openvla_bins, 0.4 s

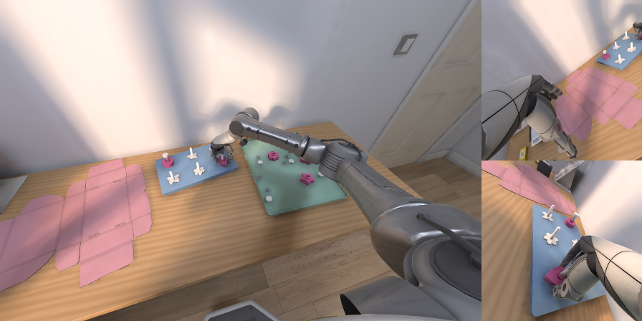R -84 -1 800, 1 72 69, -99 -7 8, 23, tips 14 22 134, 16 74 135, 7 48 68, -11 46 60. L -566 118 264, 0 71 70, 26 68 -69, 104, tips 9 10 133, 25 -112 135, 7 -113 135, -11 -113 131. Base. Head -15 44. Camera 596, 0 -71 -70

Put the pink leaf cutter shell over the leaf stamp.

128 127 127 128 128 128 68 127 123 128 128 133 128 128 128 128 128 128 128 128 128 128 128 128 128 255 128 128 128 128 128 128 128 128 128 128 128 128 128 128 128 128 128
